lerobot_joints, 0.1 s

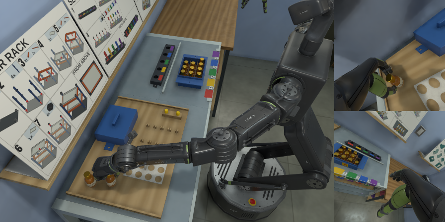R joints 48 99 -1 124 103 -93 34, 314 -371 1168, 0 0 -100, 100 0 0, 96, tips 15 -12 123, 21 106 124, 4 106 125, -13 107 122, -28 104 102. L joints 94 70 -109 44 113 -45 -18, 518 675 912, 0 -1 -100, -96 -26 0, 38, tips 15 -20 124, 24 -73 126, 6 -73 125, -10 -40 66, -21 -39 59. Torso joints 389. Base. Camera 112 956 1778, 32 -58 -75, -88 -48 0
{"right_j1.pos": 47.7, "right_j2.pos": 99.3, "right_j3.pos": -1.3, "right_j4.pos": 124.2, "right_j5.pos": 102.9, "right_j6.pos": -92.6, "right_j7.pos": 33.5, "right_grip.pos": 100, "right_thumb_x.pos": 14.9, "right_thumb_y.pos": -12.0, "right_thumb_z.pos": 123.1, "right_index_x.pos": 21.1, "right_index_y.pos": 105.6, "right_index_z.pos": 124.2, "right_middle_x.pos": 3.9, "right_middle_y.pos": 106.3, "right_middle_z.pos": 125.3, "right_ring_x.pos": -12.5, "right_ring_y.pos": 106.7, "right_ring_z.pos": 121.6, "right_little_x.pos": -28.1, "right_little_y.pos": 104.4, "right_little_z.pos": 102.2, "left_j1.pos": 94.3, "left_j2.pos": 70.3, "left_j3.pos": -108.7, "left_j4.pos": 43.6, "left_j5.pos": 113.2, "left_j6.pos": -45.4, "left_j7.pos": -17.7, "left_grip.pos": 39, "left_thumb_x.pos": 15.5, "left_thumb_y.pos": -20.4, "left_thumb_z.pos": 124.4, "left_index_x.pos": 23.8, "left_index_y.pos": -72.9, "left_index_z.pos": 125.6, "left_middle_x.pos": 6.2, "left_middle_y.pos": -73.1, "left_middle_z.pos": 124.9, "left_ring_x.pos": -9.6, "left_ring_y.pos": -40.0, "left_ring_z.pos": 65.7, "left_little_x.pos": -21.3, "left_little_y.pos": -39.1, "left_little_z.pos": 59.4, "t1.pos": 388.7, "forward.pos": 0.0, "left.pos": 0.0, "turn_left.pos": 0.0}

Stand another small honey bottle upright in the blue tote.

{"right_j1.pos": 47.7, "right_j2.pos": 99.3, "right_j3.pos": -1.3, "right_j4.pos": 124.2, "right_j5.pos": 102.9, "right_j6.pos": -92.6, "right_j7.pos": 33.5, "right_grip.pos": 100, "right_thumb_x.pos": 14.9, "right_thumb_y.pos": -12.0, "right_thumb_z.pos": 123.1, "right_index_x.pos": 21.1, "right_index_y.pos": 105.6, "right_index_z.pos": 124.3, "right_middle_x.pos": 3.9, "right_middle_y.pos": 106.3, "right_middle_z.pos": 125.3, "right_ring_x.pos": -12.6, "right_ring_y.pos": 106.7, "right_ring_z.pos": 121.6, "right_little_x.pos": -28.2, "right_little_y.pos": 104.3, "right_little_z.pos": 102.2, "left_j1.pos": 94.4, "left_j2.pos": 70.3, "left_j3.pos": -108.7, "left_j4.pos": 43.7, "left_j5.pos": 113.2, "left_j6.pos": -45.4, "left_j7.pos": -17.7, "left_grip.pos": 27, "left_thumb_x.pos": 15.5, "left_thumb_y.pos": -28.4, "left_thumb_z.pos": 124.4, "left_index_x.pos": 23.8, "left_index_y.pos": -66.9, "left_index_z.pos": 125.6, "left_middle_x.pos": 6.2, "left_middle_y.pos": -65.6, "left_middle_z.pos": 124.9, "left_ring_x.pos": -9.7, "left_ring_y.pos": -40.0, "left_ring_z.pos": 65.7, "left_little_x.pos": -21.1, "left_little_y.pos": -39.1, "left_little_z.pos": 59.2, "t1.pos": 388.7, "forward.pos": 0.0, "left.pos": 0.0, "turn_left.pos": 0.0}
